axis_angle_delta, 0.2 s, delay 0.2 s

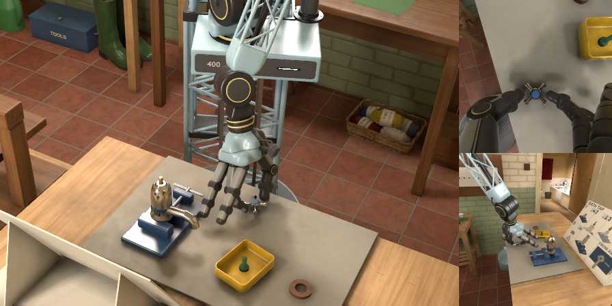R 607 71 37, 27 22 -94, 72 -69 5, 41, tips 0 -33 176, 30 125 157, 0 31 178, -30 124 157. Base. Camera 1825 45 1144, -78 -2 -63, -6 100 4

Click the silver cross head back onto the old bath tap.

position: 0.0 0.0 -0.3; rotation: -0.90 -0.43 -0.09 0.4; gripper: 1.7; thumb: 0.0 1.0 -0.1; index: 0.0 -0.1 0.0; middle: 0.0 -1.1 -0.1; ring: 0.0 0.0 0.0
base: 0.0 0.0 0.0
